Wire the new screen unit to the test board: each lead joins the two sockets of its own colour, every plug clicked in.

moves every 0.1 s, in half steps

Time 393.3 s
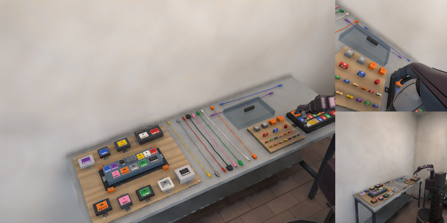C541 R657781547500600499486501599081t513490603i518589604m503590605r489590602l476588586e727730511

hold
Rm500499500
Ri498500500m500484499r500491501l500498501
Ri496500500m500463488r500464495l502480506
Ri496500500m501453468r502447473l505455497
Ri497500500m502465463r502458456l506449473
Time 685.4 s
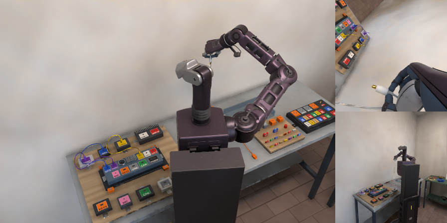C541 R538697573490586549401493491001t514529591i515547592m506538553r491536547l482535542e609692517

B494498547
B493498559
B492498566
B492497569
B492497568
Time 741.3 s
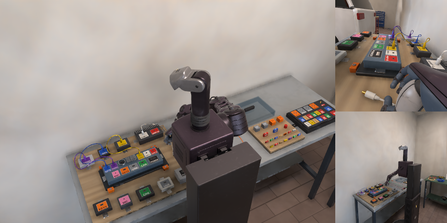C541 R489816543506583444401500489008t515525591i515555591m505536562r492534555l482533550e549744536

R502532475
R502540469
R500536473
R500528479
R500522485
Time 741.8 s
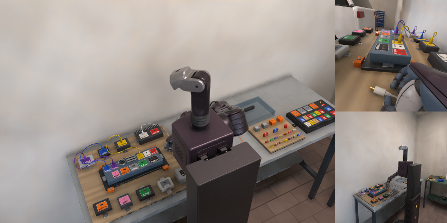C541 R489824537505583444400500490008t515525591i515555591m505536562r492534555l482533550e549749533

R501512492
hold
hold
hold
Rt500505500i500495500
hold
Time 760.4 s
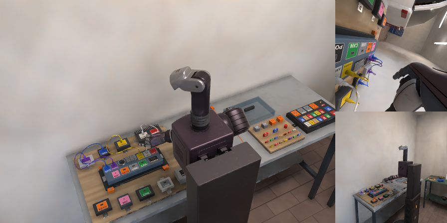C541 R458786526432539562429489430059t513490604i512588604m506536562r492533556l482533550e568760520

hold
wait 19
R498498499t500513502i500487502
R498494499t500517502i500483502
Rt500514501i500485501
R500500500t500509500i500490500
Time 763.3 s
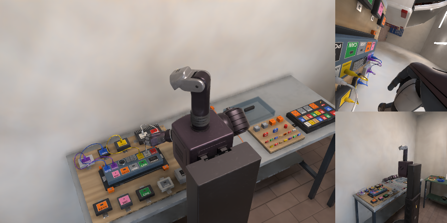C541 R458785526432539562429489430015t513519605i513556605m506536562r492533556l482533550e568760521

Rt500505499i501493499 B497488506
Rt500503500i500498500 B496480510
Rt500502500i500499500 B494473514
Rt501511497i501492497m500500498r500501498l501500499 B493466518
Rt500502500i500498500m499500500r500501500l501500500 B491459522
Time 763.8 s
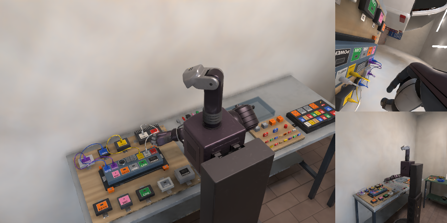C541 R466785526429539559433489427002t513528603i514549603m506536561r492534555l482533549e576760525

Rt500508498i501492498m500500499r500500499l500500499 B490454524
Rt499500500i500501500m500500501r500500501l500500501 B490449527
Rt499496501i499506501 B489445529
B488441531
B488438533
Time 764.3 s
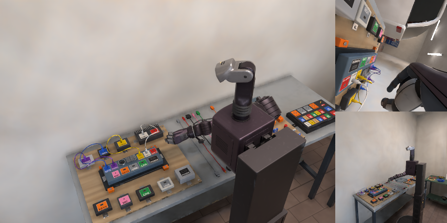C541 R486785527423539551441489420006t512526604i513553605m505536562r492534556l482533550e595760538

B488436534
B487436534
B487437533
B487438533
B488439533
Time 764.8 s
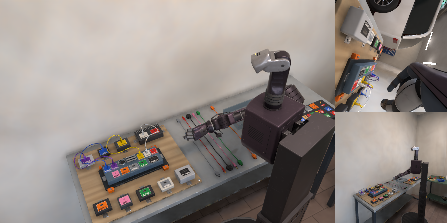C541 R509785531417539541452489413008t512525604i513554605m505536562r492534556l482533550e615760555

B489443531
B489447528
B490451526
B491456523
B492462520
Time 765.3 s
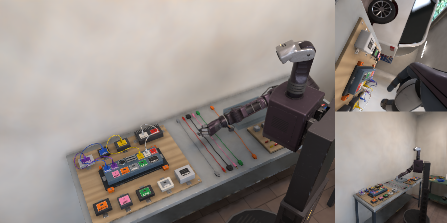C541 R526785536414539532461489409008t512525604i513554605m505536562r492534556l482533550e630760572

B493468516
B495476513
B496484509
B498492505
hold
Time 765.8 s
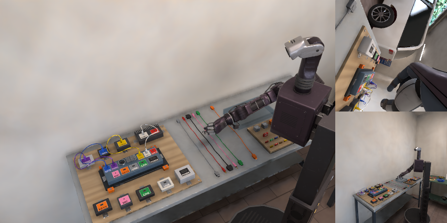C541 R532785538413539529464489407008t512525604i513554605m505536562r492534556l482533550e635760579

hold
hold
hold
hold
hold
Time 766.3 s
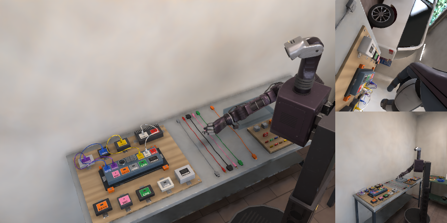C541 R532785538413539529464489407008t512525604i513554605m505536562r492534556l482533550e635760579

R499500497e498504506
Re495510509
R500500500e493514515
Re493516517
Re493518517
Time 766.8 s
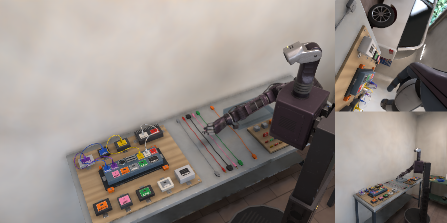C541 R532785538413539529464489407008t512525604i513554605m505536562r492534556l482533550e634762581

Re493518515
Re494516513
R499502497e495512509
Re496508505
hold
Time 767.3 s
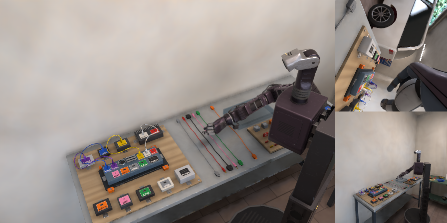C541 R532785538413539529464489407008t512525604i513554605m505536562r492534556l482533550e633766584

hold
hold
hold
R496500492495500496500
R491496476481500488500
R486492453462498475500e454480506
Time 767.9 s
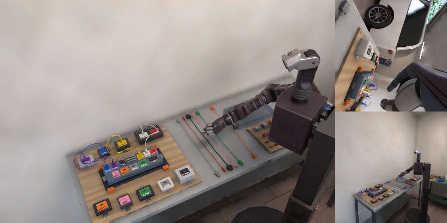C541 R531784535415546526464483408008t512525604i513554605m505536562r492534556l482533550e631765584

R485488430447498462500e430464509
R491486411438498444500e408446510
R503488398435502429500e397430507
R519492397439508415500e390412502
R537496405449514404500e389394494
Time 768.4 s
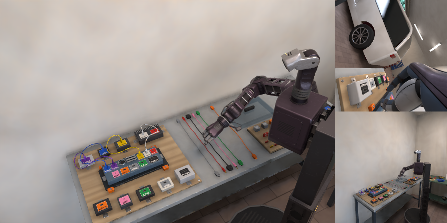C541 R533783512453588493445464425008t512525604i513554605m505536562r492534556l482533550e609752585

R552502422464524398500e397386486
R560508446479532401500e411384477
R563510468495540410500e423384471
R556510489506540424500e442398471
R546506500510536442500e459418472
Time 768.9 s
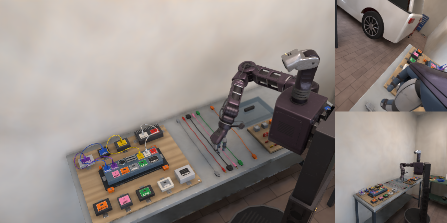C541 R549785502521597485414511450008t512525604i513554605m505536562r492534556l482533550e589725580

R530504505510528461500e475448479
R516502503507516479500e485470487
hold
hold
hold
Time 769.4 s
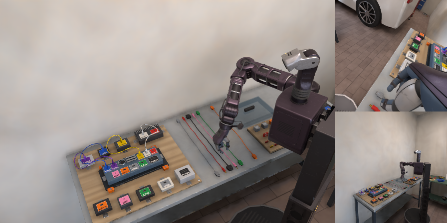C541 R552785503532594487412524459008t512525604i513554605m505536562r492534556l482533550e585718577

R498522506
R494548513500500500500
R491572520
R489584522
R493590515
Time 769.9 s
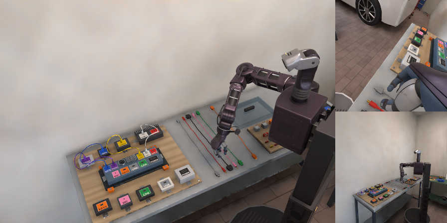C541 R550799507532594486412524459008t512525604i513554605m505536562r492534556l482533550e587726578

R496590507e503558490
R499578502e502550488
R500560500e501538490
R500534500
R501514498
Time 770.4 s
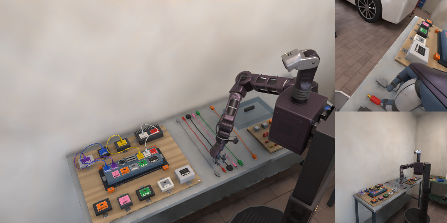C541 R550814507532594486412524459008t512525604i513554605m505536562r492534556l482533550e587737575

hold
hold
hold
R503520497e509526499
R508538494e518548497
R511544491e519552493
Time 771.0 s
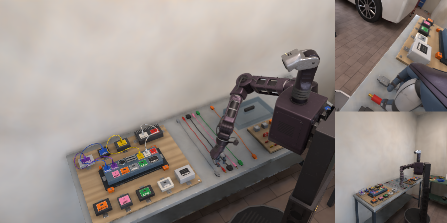C541 R551817507532594486412524459008t512525604i513554605m505536562r492534556l482533550e589742575

R511540493e513538494
R510532495
R508524496
R505514497
hold
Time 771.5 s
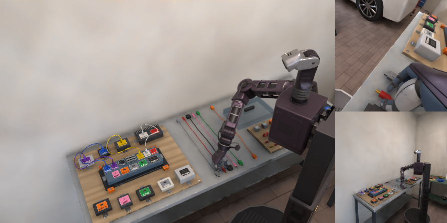C541 R553824506532594486412524459008t512525604i513554605m505536562r492534556l482533550e591749574

hold
hold
Rt500505500i500497500
hold
Ri500497500
Rt500504500i500497500
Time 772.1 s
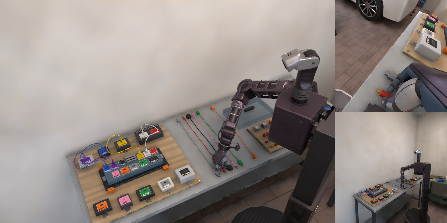C541 R553824506532594486412524459002t512529604i513551605m505536562r492534556l482533550e591749574

Rt500504500i500497500
Rt500499500i500496500
Rt500503499i500498499
Rt501508497i501494498m500500498r500500498l500500498
Rt501511496i501494497m500500497l501500498
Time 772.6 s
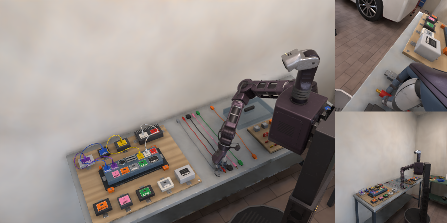C541 R553824506532594487412524459000t513531604i513549605m505536561r492534555l482533549e591749574

Rt501510497i501493498r500500497l501500498
Rt501508498m500500497l501500498
Rr500500498
Rm500500497r500500498l500500498
Rr500500498l500500498
hold
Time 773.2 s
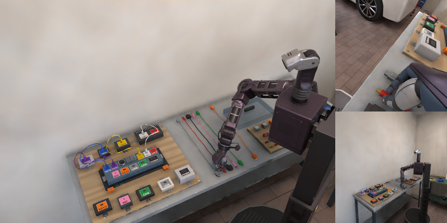C541 R553824506532594486412524459000t513531604i513549605m506536557r492534551l482533546e591749574

R500500500m500500498r500500498l500500498
R496488507
R490476518t500506498i501494498m500500498r500501498l500501499
R476480541t500505498i501496498m500501499
R466490559t500505499i500496499e508476520
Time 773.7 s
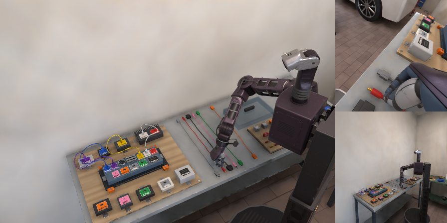C541 R550821511532594487412524459000t513536603i514545604m506537554r492535548l482534544e591745576

R460498571t500500502i500500502m500500508r500499507l500499506e515486519
R468500559
R481500534t500502500i501497500
Rt500504499i500495499
Rt500509497i501491497m500500499r500501499l500500499
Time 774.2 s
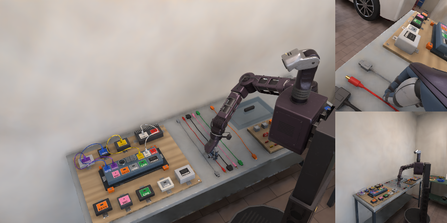C541 R545820521532594486412524459000t513535605i514545606m506537562r492533555l482533550e593743579

Rt501507498i501493498m500500497r500500498l501500498
R501488498t501503498i501496498m500500498
R501470498t501495500i500504500m499500500r500499500l501500500
R500456500t500489500i499510500m500500503r500500502l500500501
R500454500t500488500i499511500m500500503
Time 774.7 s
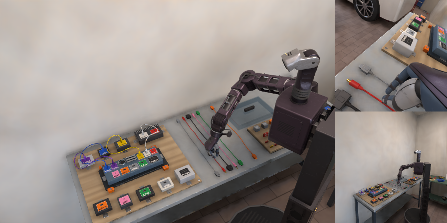C541 R545814521532594486412524459002t513529605i514550606m505537561r492533555l482533549e593740580

R501454498l500500501
R501454498i499504500l500500501
R501454498
R500452500
R501466498
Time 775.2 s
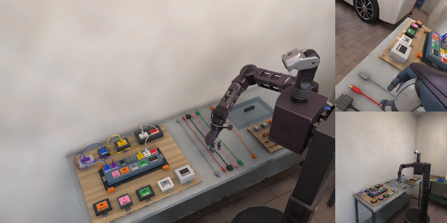C541 R545803521532594486412524459011t513523604i513556606m505537563r492534556l482533550e593733583

hold
hold
hold
R500482500e496478501
R501460498e500466506
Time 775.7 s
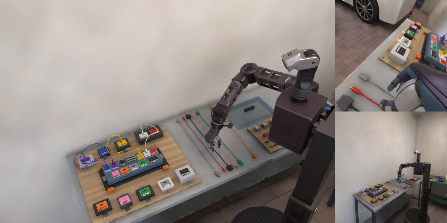C541 R545799521532594486412524459011t513523604i513556606m505537563r492534556l482533550e593730583

R501442498e503458509
R501438498
R500442500
R500452500
R500474500
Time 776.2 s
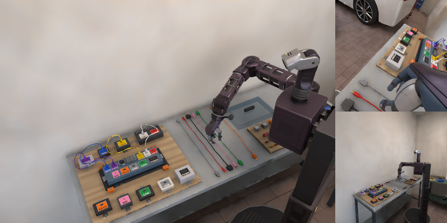C541 R545786521532594486412524459011t513523604i513556606m505537563r492534556l482533550e594721585

R501490498
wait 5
R499502497
hold
hold
hold
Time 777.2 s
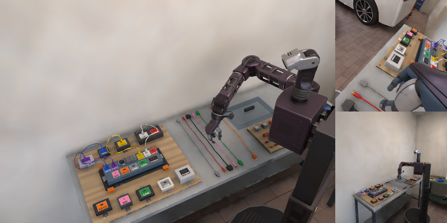C541 R545785520532594486412524459011t513523604i513556606m505537563r492534556l482533550e594720585

hold
R500500485e490490493
R503496459499500502500
R510492430501498504500e451438455
R523496415e441410437
R536502421500496500500e444404427
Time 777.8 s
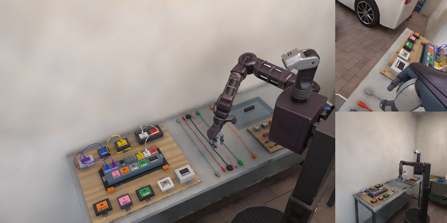C541 R547784509530594487412522458011t513523604i513556606m505537563r492534556l482533550e586710577

R539506445499498496500e462434442
R525506474499498496500e480462464
R511504491
hold
hold
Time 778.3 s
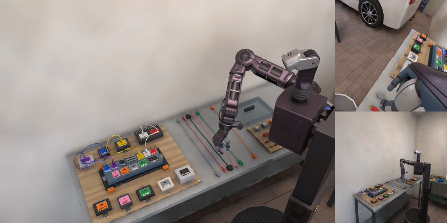C541 R552785502532594487413524457011t513523604i513556606m505537563r492534556l482533550e581702569

hold
R497522503t500501500i500499500e499530508
R496548507e502564520
R494572511e505594525
R494584513
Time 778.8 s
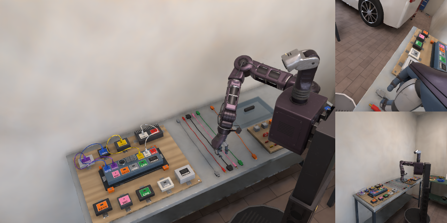C541 R551795504533594487413524457010t513523604i513555606m505537563r492534556l482533550e581712572

R494590513e517614518
R494590513e528622517
R496578513e530608512
R496560511e524576504
R497534503e515542500
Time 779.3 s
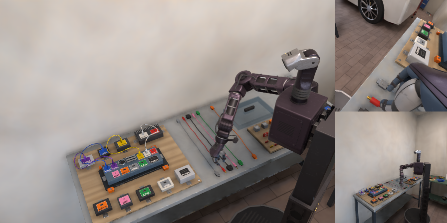C541 R550813507533594487413525457010t513524604i513555606m505537563r492534556l482533550e586736575

hold
hold
R500500500
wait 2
R508520496
R512538495
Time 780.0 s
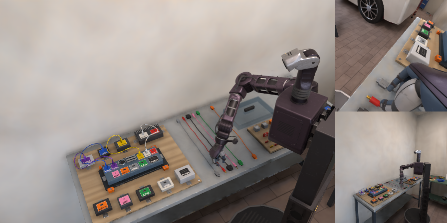C541 R550815507532594487413524457010t513524604i513555606m505537563r492534556l482533550e587739575

R514546494e518546497
R514540496500502500500e522550497
R512532495e520540498
R508524496
R505514497
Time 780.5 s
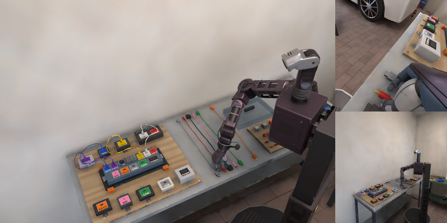C541 R553824506533594487413524458010t513524604i513555606m505537563r492534556l482533550e591749574

hold
hold
R500502500
hold
Rt500504500i501494500
hold
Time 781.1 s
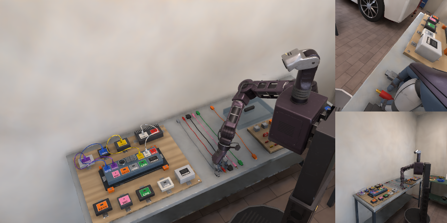C541 R553824506532594487413524458008t513524604i513553606m505537563r492534556l482533550e591749574

Rt500504500i501494500
Rt500504500i501494500
Rt499504500i500494500
Rt500501500i500497499
R501502498t501506498i501493497m500500498r500500499l500500499
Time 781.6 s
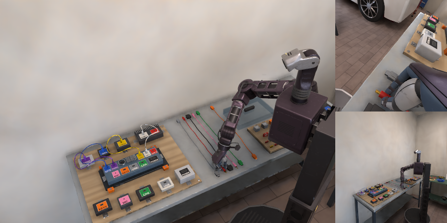C541 R553824506532594487413524458002t513528605i513547607m505537563r492534556l482533550e591749574

Rt501509497i502491496m500500497r500500497l500500498
Rt501509497i501496497l501500498
Rm500500497l501500498
Rr500500498l501500498
Rm500500497r500500498l500500498
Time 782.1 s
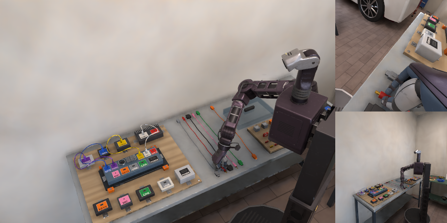C541 R553824505533594487413524458000t513529604i514546605m505537558r492534552l483533547e591749574

hold
R500500500t501506498m500500498r500501498l500501499
R496488507
R488476517
R475480538t500503499i501496499m500500499r499501499l500501499
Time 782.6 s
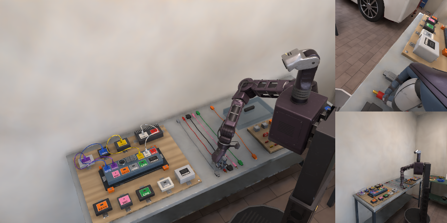C541 R553822507533594487413524458000t514533603i514543604m506537556r492534550l482534545e591747575

R465490558t500503499i501496499r499501499
R460498567t499499502i499501502m500500507r500499506l500499505
R473500546t499500502i499500502r500499506
Rt499502501
R499502502t500505500
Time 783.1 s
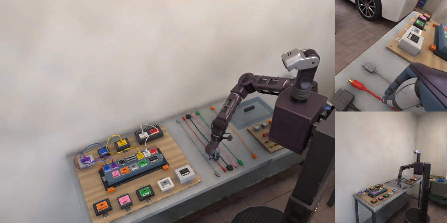C541 R546820518533594487413524458000t513532605i514543605m506537562r492534555l482533550e592742578

Rt500504499i500496499
Rt501508497i502491497m500500498r500500498l500500498
R500496500t501508497m500500497
R501478498t500502499i500498499m500500498r500500499l500500499
R501462498t500493500i498508500m500500501r500500501l500500501
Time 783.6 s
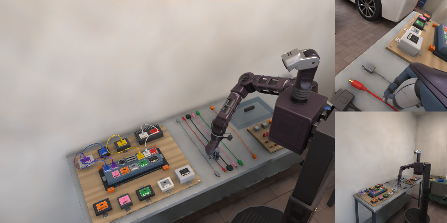C541 R546819518533594487413524458000t513534604i515542605m506537560r492534554l482533548e592741578

R500454500t500489500i498513500m500500502r500500502
R500454500t500490500i499512500
R500452500i499508500
R501452498
R499452497
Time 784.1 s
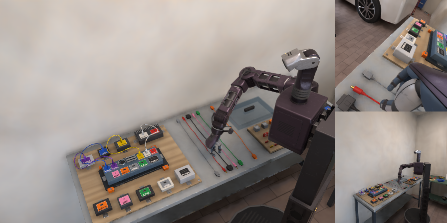C541 R546807518532594487413524458011t512523604i513556605m506537562r492534555l482533550e592734581

R501460498
R500476500
hold
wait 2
Ri500501500
Rt500495501i500507501
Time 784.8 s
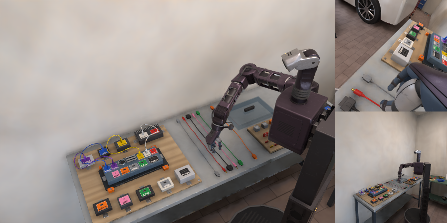C541 R546802518533594487413524458011t513523604i513556605m506537562r492534555l482533550e592731582

Rt500484502i500518502
Rt500474500i500527499
Rt500473498i500525497
hold
Rt500491498
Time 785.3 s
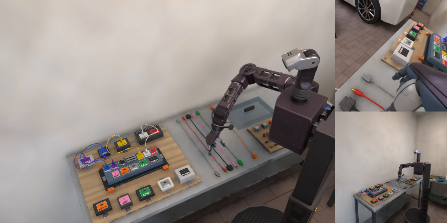C541 R546802518533594487413524458057t512493604i512588604m506537562r492534555l482533550e592731582

hold
hold
R501480498e497482501
R501460498e497466503
R501444498
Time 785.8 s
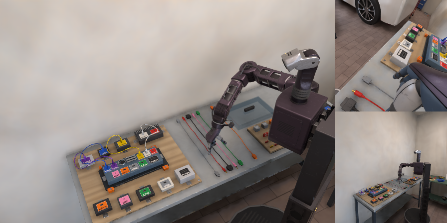C541 R546797518532594487413524458061t512490603i512589604m506537562r492534555l482533550e592728583

R501438498
R501442498
R500452500
R501472498
hold
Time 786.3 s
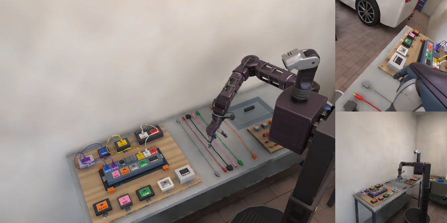C541 R546785518532594487413524458061t512490603i512589604m506537562r492534555l482533550e593720584

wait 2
R498498499t500507501i500491501
R498496499t500511496i500488497
Rt500512494i500488493
Rt500512488i500489487
Rt501511489i501490490
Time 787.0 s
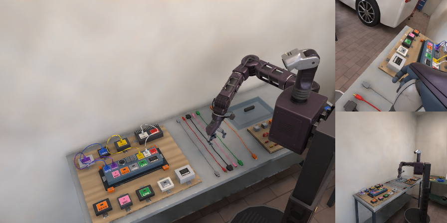C541 R546785518533594487413524457038t513505598i512572597m506537562r492534555l482533550e593719584

Rt501511493i501490495
Rt501510497i501490499
R501500498t501513499i501488500
R506502494497498497500t500502499i500499499e498492499
R516504482490494493500t500503499i501498498m500500498r500500498l501500499e493488496
